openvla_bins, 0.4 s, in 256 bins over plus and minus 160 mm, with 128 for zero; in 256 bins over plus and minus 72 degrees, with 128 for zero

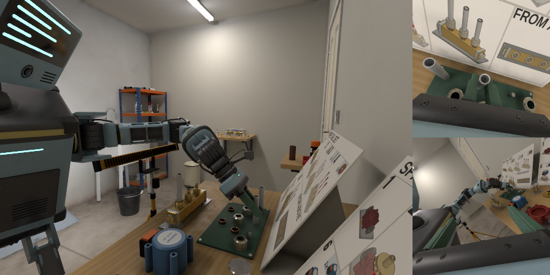R -421 16 245, 65 -2 76, 68 47 -57, 110. L 145 205 585, 64 76 -14, -35 12 -93, 15. Camera 324, 0 -99 -13

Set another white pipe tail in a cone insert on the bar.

128 128 128 128 128 128 255 109 95 131 128 125 128 21
